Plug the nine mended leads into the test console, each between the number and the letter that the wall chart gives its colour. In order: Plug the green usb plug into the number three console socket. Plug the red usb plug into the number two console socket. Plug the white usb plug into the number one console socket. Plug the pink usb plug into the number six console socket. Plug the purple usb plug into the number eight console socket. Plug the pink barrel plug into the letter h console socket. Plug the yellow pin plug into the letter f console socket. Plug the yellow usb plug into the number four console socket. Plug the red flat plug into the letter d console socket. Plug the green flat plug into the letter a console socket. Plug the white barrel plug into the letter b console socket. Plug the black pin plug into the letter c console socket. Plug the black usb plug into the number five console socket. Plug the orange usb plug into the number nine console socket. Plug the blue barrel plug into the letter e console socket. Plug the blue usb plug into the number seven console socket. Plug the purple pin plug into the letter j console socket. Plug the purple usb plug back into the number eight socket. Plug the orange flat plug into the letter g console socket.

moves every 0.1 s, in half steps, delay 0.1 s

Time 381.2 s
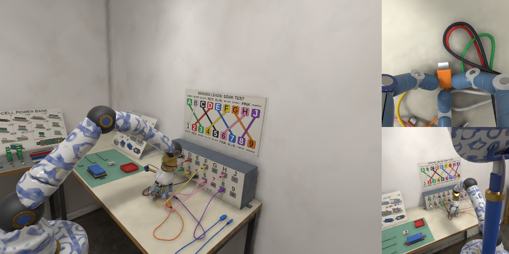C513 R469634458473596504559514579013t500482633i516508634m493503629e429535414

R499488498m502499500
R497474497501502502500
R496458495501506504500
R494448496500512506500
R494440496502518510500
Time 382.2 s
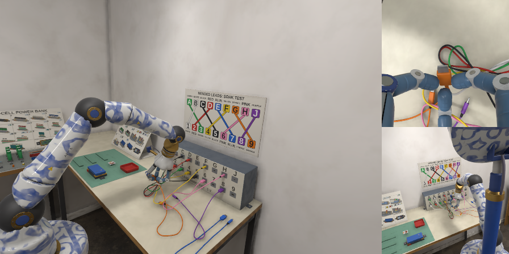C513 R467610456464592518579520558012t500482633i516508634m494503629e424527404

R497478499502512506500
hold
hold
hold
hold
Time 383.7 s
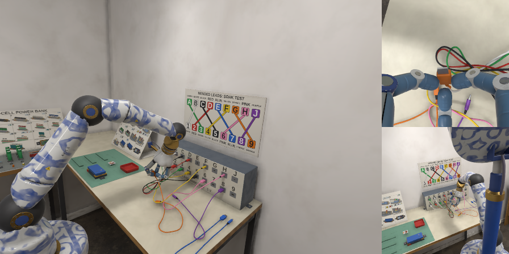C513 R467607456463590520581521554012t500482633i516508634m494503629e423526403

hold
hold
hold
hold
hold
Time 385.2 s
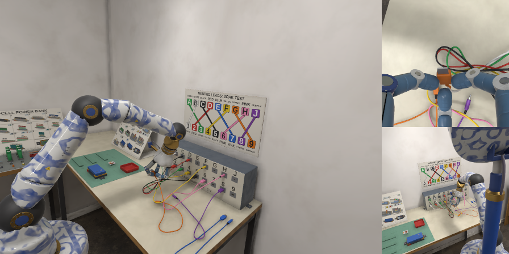C513 R467606456463590522583521552012t500482633i516508634m494503629e423525403

R494470489501540502500
R493464488503550503500
R491458486503556503500
R490454485503560503500
R490454485503562501500
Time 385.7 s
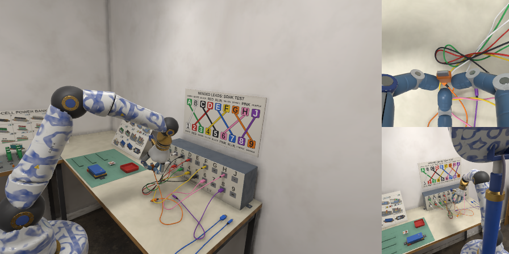C513 R465597453476589538597523509012t500482633i516508634m494503629e411517393

R488454485503562501500
R488454485504562500500
R489454487504564500500
R489454487504564500500
R488456490504560500500
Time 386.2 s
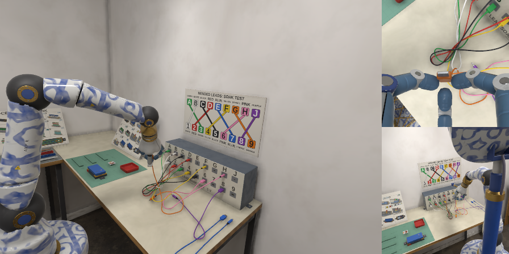C513 R463585450501587548586524455012t500482633i516508634m494503629e394511378

R490460491503552501500
R493470494502542499500
R497482497502524499500
hold
hold
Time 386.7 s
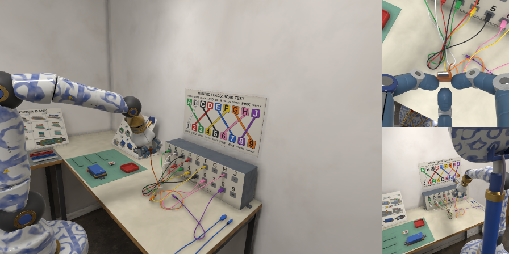C513 R461578448516586548568525431012t500482633i516508634m494503629e387511370

hold
hold
hold
hold
hold
R500490500500502500500
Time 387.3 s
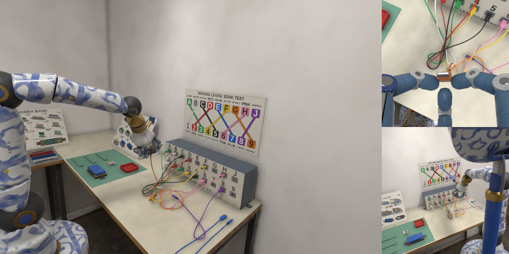C513 R461578448516586548568525431011t500483633i516508634m494503629e387511371

R497478499500506500500
R496466500502508499500
R494458500504508499500
R492452501504510499500
R494448500504512499500
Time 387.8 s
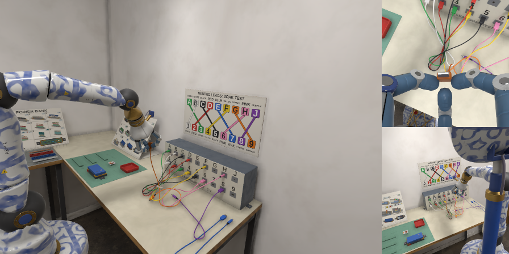C513 R460569448520585548563526427012t500483633i516508634m494503629e384511368

R494446502502512499500
R494448502502512499500
R494456502504510499500
R494466500504506499500
R498480501502504499500
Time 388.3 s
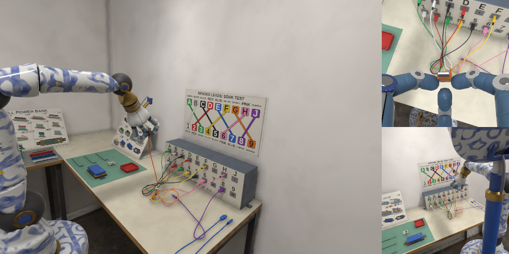C513 R459557449526584548556527422012t500482633i516508634m494503629e381511366

hold
hold
hold
R498490501
R498480501500502500500
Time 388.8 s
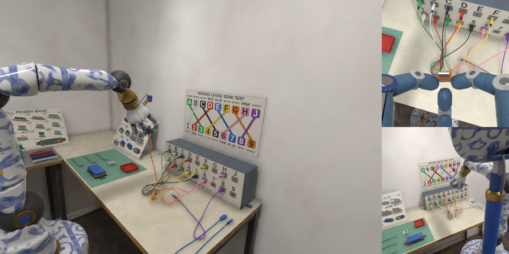C513 R459555449526584548556528422012t500482633i516508634m494503629e381511366

R498470501502504499500
R498464501502504499500
R498456501504506499500
R498454501504506499500
R498452501503506497500
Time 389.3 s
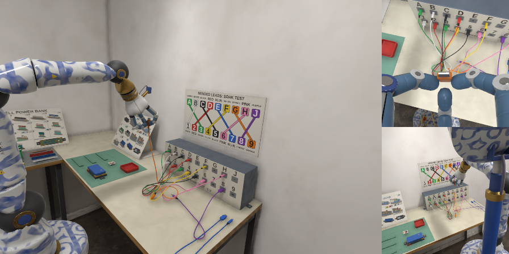C513 R459545449529582549552529420012t500482633i516508634m494503629e381511366

R499454503503506497500
R499462503
R498470501502504499500
R500482500
hold
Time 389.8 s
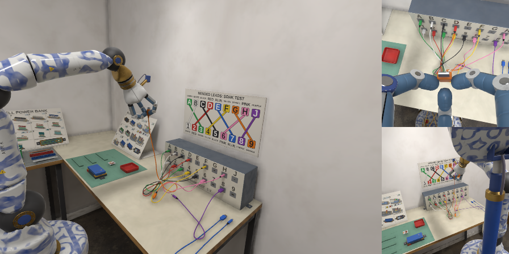C513 R458536449533581549550529418012t500482633i516508634m494503629e381511367

R500500500
hold
hold
R500496500
R500488500502500499500
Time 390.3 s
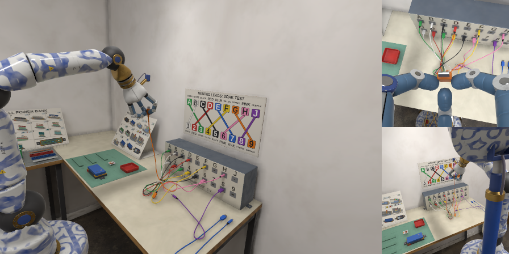C513 R458535449533581549550529418012t500482633i516508634m494503629e381511367

R500480500504502499500
R499474498505502496500
R497470499505502496500
R497466499505502496500
R499466498505502496500
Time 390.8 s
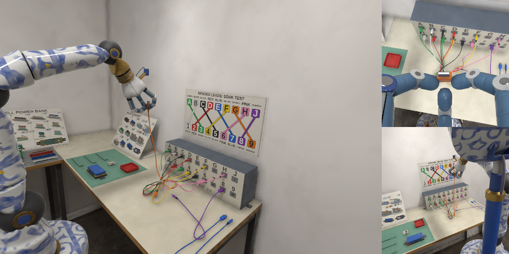C513 R458528449536578552549531419012t500482633i516508634m494503629e381511366

R499464498507502495500
R497468499507502495500
R497474499
R499482498504502499500
R500492500
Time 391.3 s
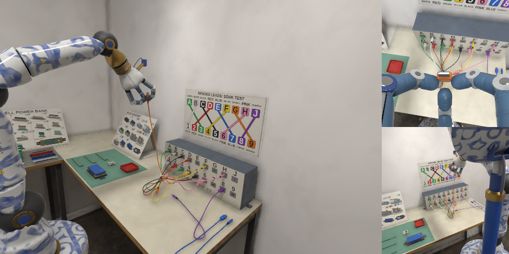C513 R458521449539574554549534419012t500482633i516508634m494503629e380511366

hold
hold
hold
hold
R492498507500498500500
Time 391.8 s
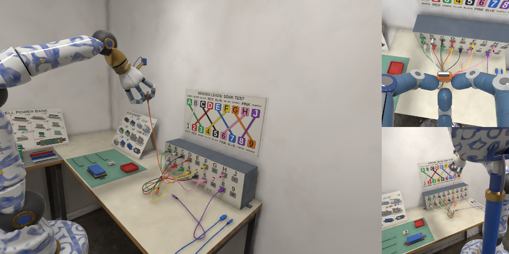C513 R458521449539574555548534419012t500482633i516508634m494503629e380511366

R482498515
R473498525500496500500
R467496532500496500500
R462496536500496500500
R461496538500496500500
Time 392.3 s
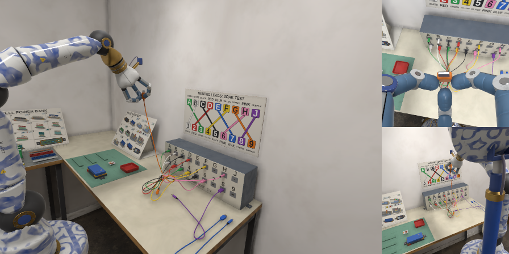C513 R450520456538574555551534421012t500482633i516508634m494503629e380511366

R459494539500494500500
R460494541500494500500
R457496539500494500500
R457496539
R457496539501496502500
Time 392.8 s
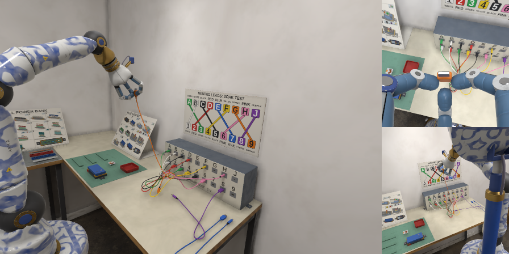C513 R439519467536574557554533423012t500482633i516508634m494503629e381511369

R459496539501494502500
R466496534502494499500
R473496525502496499500
R484498514
hold
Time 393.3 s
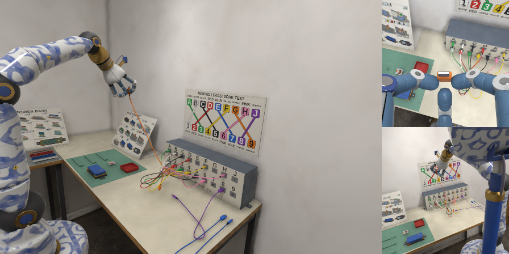C513 R431518475533574558557534425012t500482633i516508634m494503629e383511372

hold
hold
hold
hold
R495498504
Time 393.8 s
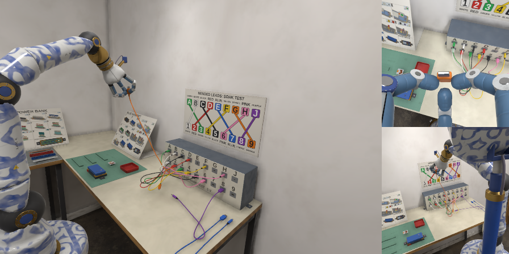C513 R431518475533574558557534425012t500482633i516508634m494503629e383511372

R487498511500502500500
R479500518
R474500522500502500500
R473500525500504500500
R471500530500504500500
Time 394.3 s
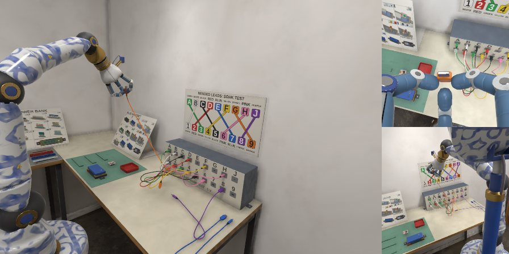C513 R426518480534574557555534424012t500482633i516508634m494503629e384511375

R469500531500504500500
R468498529500504500500
R470498528
R470500528500502500500
R475500524501504502500
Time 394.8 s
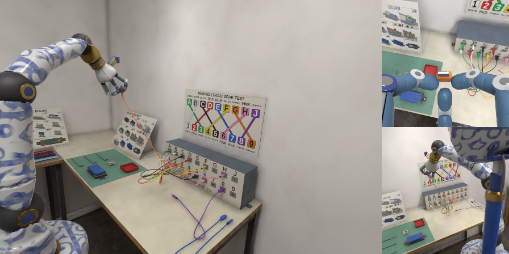C513 R418518487536574556553533422012t500482633i516508634m494503629e387511382

R479500518
R489500511
hold
hold
hold
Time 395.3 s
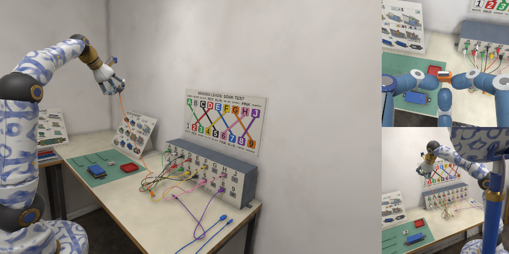C513 R415518490537574556552534421012t500482633i516508634m494503629e388512384

hold
hold
hold
hold
hold
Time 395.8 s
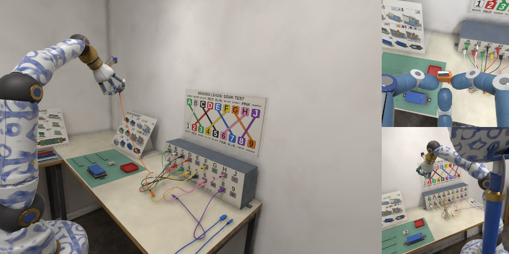C513 R415518490537574556552534421012t500482633i516508634m494503629e388512384

hold
hold
hold
R506492493501502497500
R514484486505502496500
R524474478507502495500
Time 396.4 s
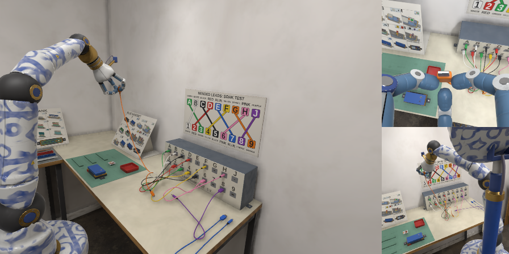C513 R416517489538573557551534421012t500482633i516508634m494503629e387511383

R531468474509502495500
R536464472510502492500
R539462468512502491500
R539460466512502491500
R539462466512502491500
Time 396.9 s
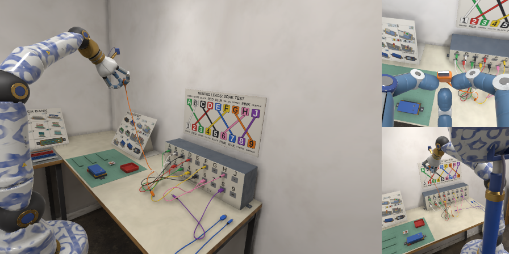C513 R426507481543565563553538424012t500482633i516508634m494503629e384511375

R541462466512504491500
R541462466512504491500
R541464466512502491500
R541466466512502491500
R541466466512504491500
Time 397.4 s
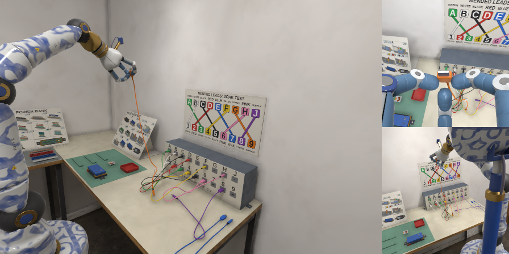C513 R437497472549554568554542427012t500482633i516508634m494503629e380511369

R541466466511504489500
R542466465511502489500
R540468464512502491500
R534472470510502492500
R526478478508502493500
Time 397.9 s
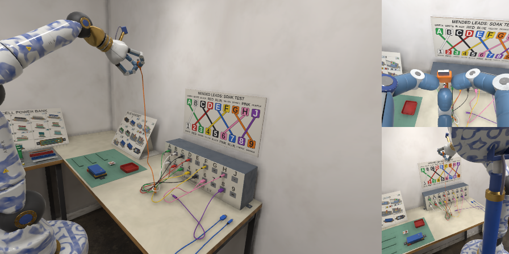C513 R448488463555543572556545430012t500482633i516508634m494503629e378511365

R515488488505502496500
hold
hold
R500500500
hold
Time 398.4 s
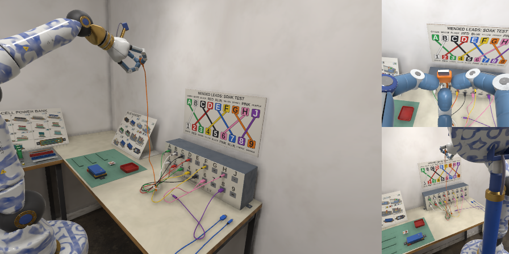C513 R450487462556540572556546431012t500482633i516508634m494503629e378512364

hold
R500490500502500499500
R499478498503500497500
R499468496507500495500
R499460496509500495500
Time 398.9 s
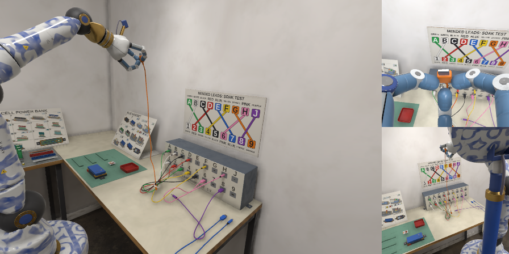C513 R450483461557538573557546432012t500482633i516508634m494503629e378512365

R494454496510500492500
R486454497510498492500e505500496
R473460495510496492500
R461472493509494495500
R451486495507494495500
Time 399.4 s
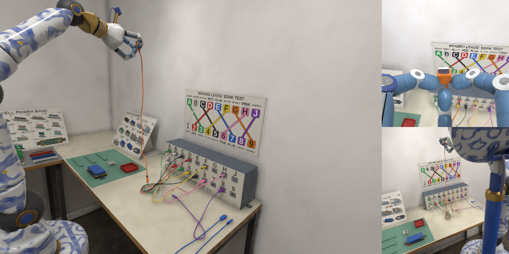C513 R444472460557528577562548437012t500482633i516508634m494503629e378512363

R447494496503494497500
R447502496502492499500
R448504498502492499500
R456502497502494499500
R465502498502494499500
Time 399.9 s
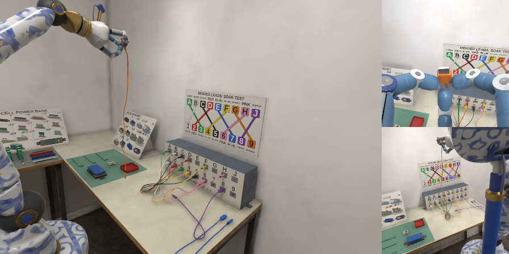C513 R430472459553524581566548443012t500482633i516508634m494503629e372513356

R476502498
R482502498
R489500500498498501500
hold
hold
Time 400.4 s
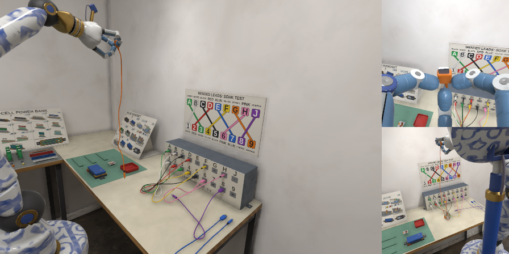C513 R426472459551524583567548444012t500482633i516508634m494503629e371514355

hold
hold
hold
hold
hold
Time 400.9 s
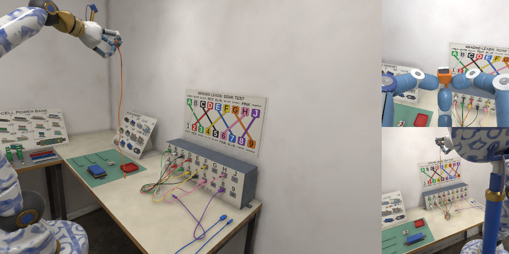C513 R426472459551525583567548444012t500482633i516508634m494503629e371514355

hold
hold
hold
hold
hold
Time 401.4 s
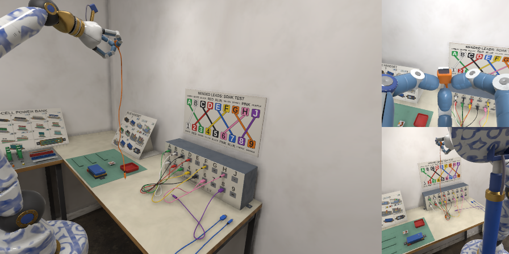C513 R426472459551525583567548444012t500482633i516508634m494503629e371514355

hold
hold
hold
Re507500495
Re514500491
Re516500492
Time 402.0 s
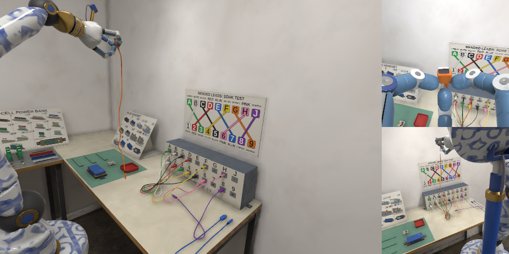C513 R426472459551524583567548444012t500482633i516508634m494503629e373514354

R501506497500502500500
R500520494498504501500
R497536486495504504500e492506478
R497554480491506505500e487510471
R501566474488508507500e480512469
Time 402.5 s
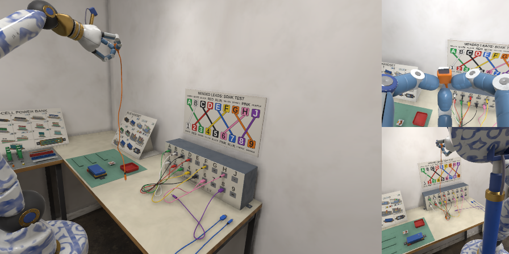C513 R426478457552527581565548442012t500482633i516508634m494503629e371515349

R507574467486510509500e479514472
R520574461485512512500e481514473
R531570457485512512500
R537566456483510513500
R541564455483510513500
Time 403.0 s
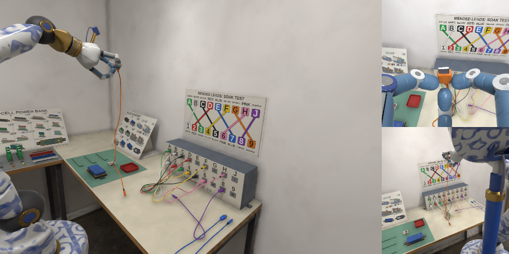C513 R431498447557541572555546430012t500482633i516508634m494503629e367519342

R543564454485510512500
R543564454485512512500e505506485
R543562454485512512500e525504476
R545562455486510514500e540504470
R545562455486510514500e539506473
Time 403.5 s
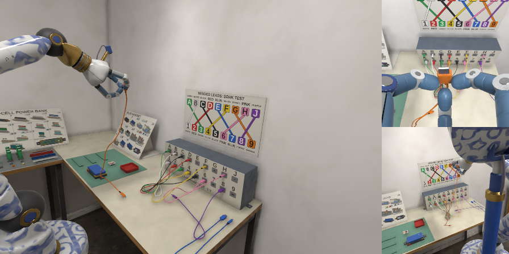C513 R442515435557556560543542420012t500482633i516508634m494503629e371521335

R545562454485510512500e530506478
R545560455487510511500e520504486
R545562455488510513500e511502494
R545562455488510513500e506500498
R545560455488508513500
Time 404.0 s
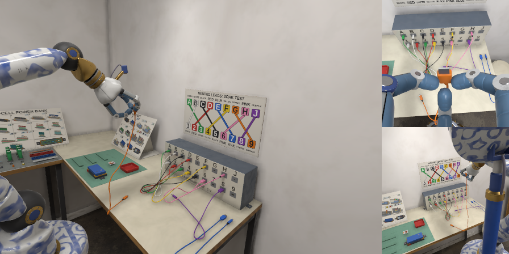C513 R454533422554569548532537413012t500482633i516508634m494503629e376522332

R545562455488508513500
R545562455488508513500
R545562455488508513500
R545562455488506513500e517496506
R545562454488506513500
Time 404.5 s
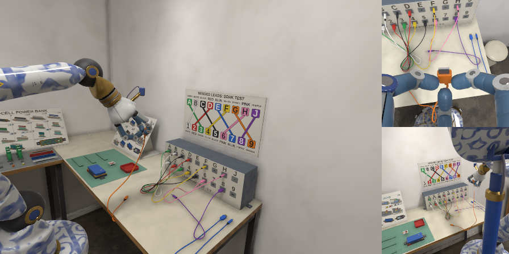C513 R466550410548580537522531407012t500482633i516508634m494503629e379521333

R545562454490506512500
R545562455490506512500
R547562455488504513500
R549562458489504515500e536486527
R551564464489502515500e544486533
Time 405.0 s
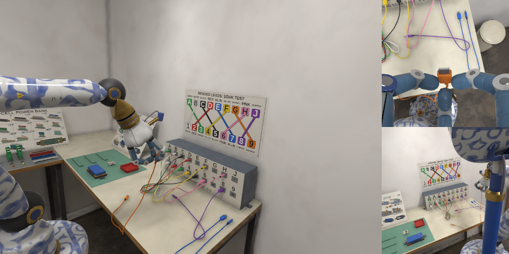C513 R478567397538588527514523404012t500482633i516508634m494503629e386518339

R553566472489500515500e552484547
R558566483488498513500e560484559
R560562490490496512500e575494547
R561560498490494512500e589510520
R559560510490492512500e600526499
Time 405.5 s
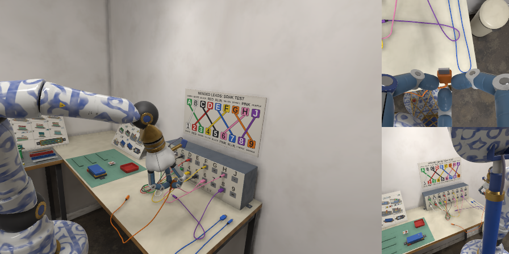C513 R493585391524595519514516402012t500482633i516508634m494503629e405516349

R558564523489492511500e605536495
R553568534489492511500
R548568542489490511500
R545566547490490508500
R544566550492492507500
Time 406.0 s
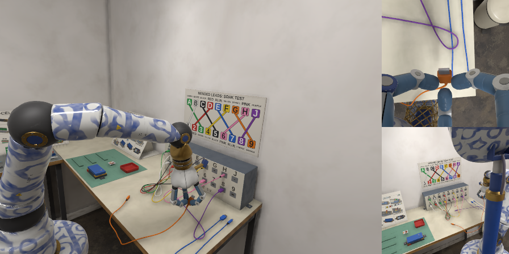C513 R506603398511599511521508403012t500482633i516508634m494503629e433528351

R542566550492492507500
R542566550491492505500
R540564549493494505500
R533554543495496504500
R525542533
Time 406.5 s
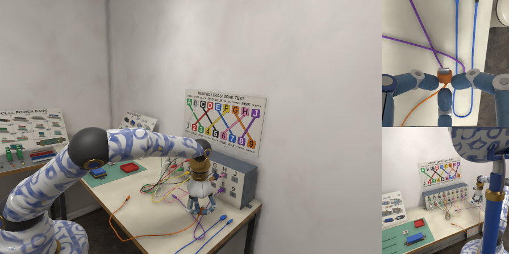C513 R517620410503600504527503404012t500482633i516508634m494503629e452543361

R516530526497498499500
R511520517
hold
R501502502
R500500500
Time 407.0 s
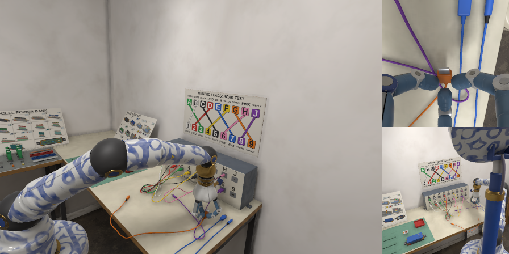C513 R521626415503600502528501404012t500482633i516508634m494503629e455547365

hold
hold
R511516511499500503500
R522532524
R526538529497500503500
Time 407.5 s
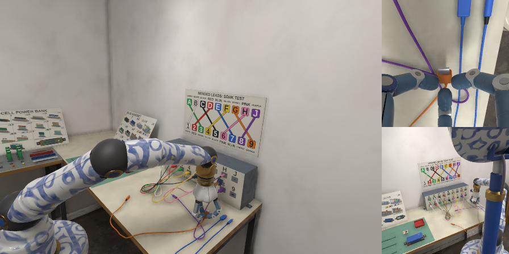C513 R522628416502600502528501404012t500482633i516508634m494503629e458551368

R520532525497500503500e529550526
R515524518
R512516510
R507508508
R504504505
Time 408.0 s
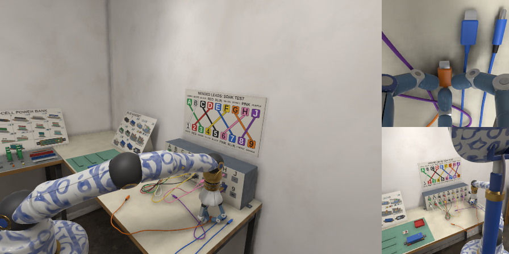C513 R527635421500600500528500404012t500482633i516508634m494503629e463560373

hold
R500500500
hold
hold
Rt500501499i499501499m491506504
